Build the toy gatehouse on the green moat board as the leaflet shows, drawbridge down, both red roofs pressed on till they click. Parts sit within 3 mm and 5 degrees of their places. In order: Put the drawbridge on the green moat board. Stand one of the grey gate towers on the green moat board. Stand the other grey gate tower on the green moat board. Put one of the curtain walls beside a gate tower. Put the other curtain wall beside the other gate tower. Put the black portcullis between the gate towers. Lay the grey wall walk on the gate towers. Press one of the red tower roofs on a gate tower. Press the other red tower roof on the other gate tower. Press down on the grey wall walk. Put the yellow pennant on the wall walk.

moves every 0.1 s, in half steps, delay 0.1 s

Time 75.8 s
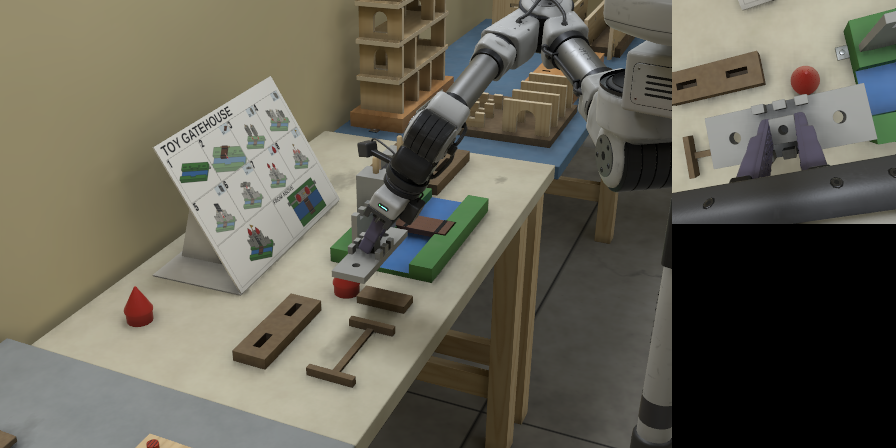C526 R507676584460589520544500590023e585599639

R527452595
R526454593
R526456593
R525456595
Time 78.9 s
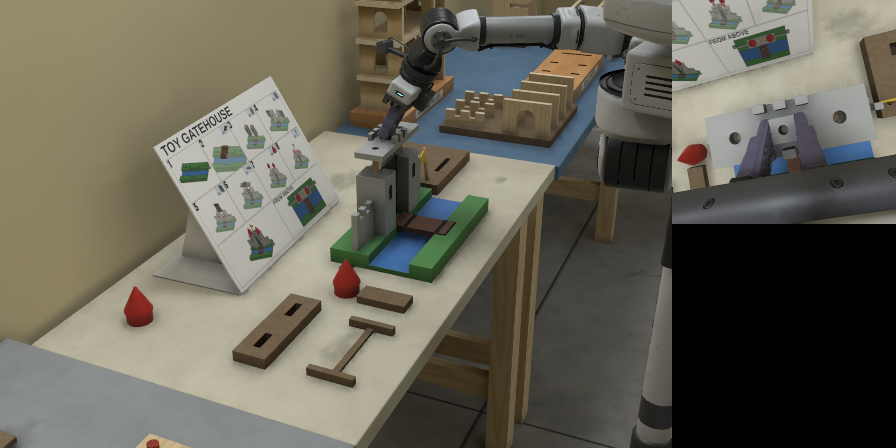C526 R516658657460590520545500589023e631608639

R500526498
R500530500498500500500
R500528500
R500522498498500502500
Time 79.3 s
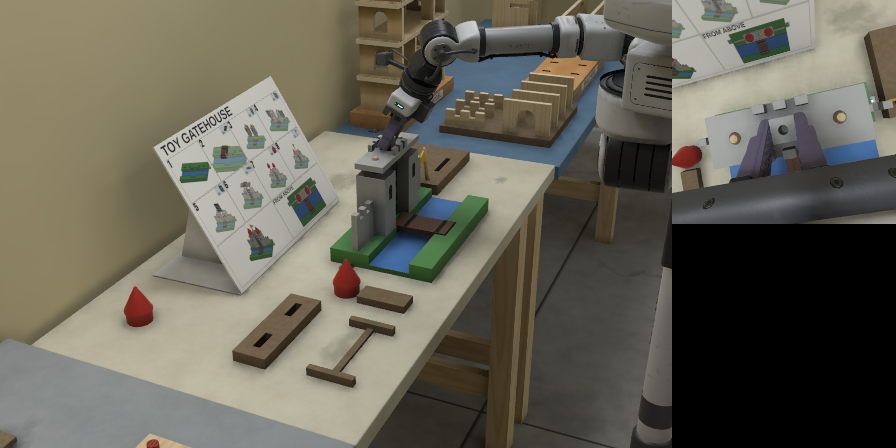C526 R516664657460589520545500589023e631610639

R500512498
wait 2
R500500500500500500540
R500500500500500500540
R500500498498500500540
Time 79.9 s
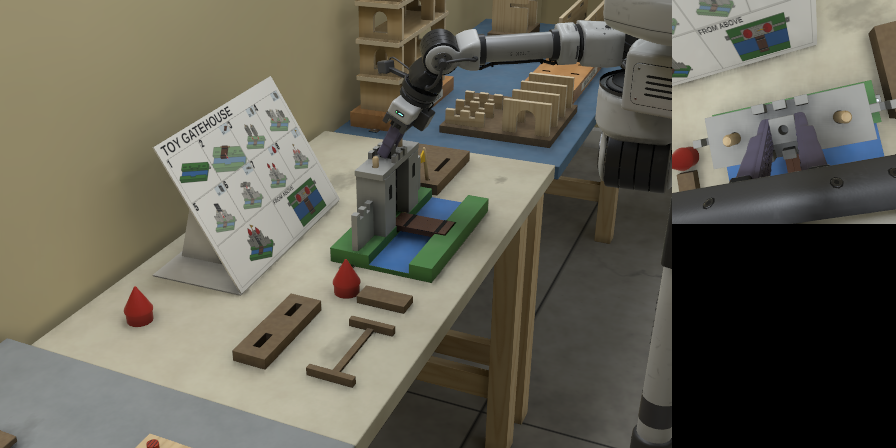C526 R516667657459589520545501589023e631612640

R500500498498500500540
R500500500500500500540
R500500502500500500532
hold
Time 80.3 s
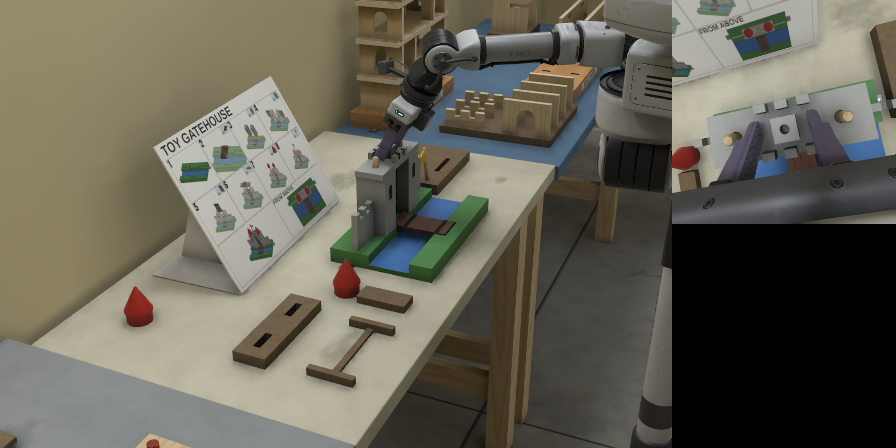C526 R516667657459589519545501589054e631612640

hold
hold
hold
R500498500
R500484500
